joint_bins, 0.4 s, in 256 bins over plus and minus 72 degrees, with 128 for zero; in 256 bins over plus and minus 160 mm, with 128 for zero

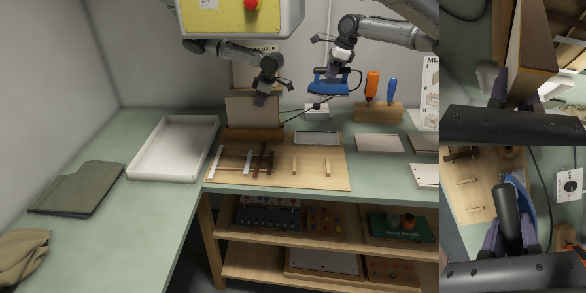R joints 20 55 -53 126 61 -75 -45, 313 -200 298, -7 34 -94, 98 21 0, 25. L joints 43 18 -102 104 45 -98 18, 258 61 180, -7 33 -94, -98 -22 0, 18. Torso joints 668. Base. Camera -798 -334 778, 70 41 -58, 42 -90 -13

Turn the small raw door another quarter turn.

128 128 128 128 128 128 128 0 128 128 128 127 127 129 128 0 128 128 128 128
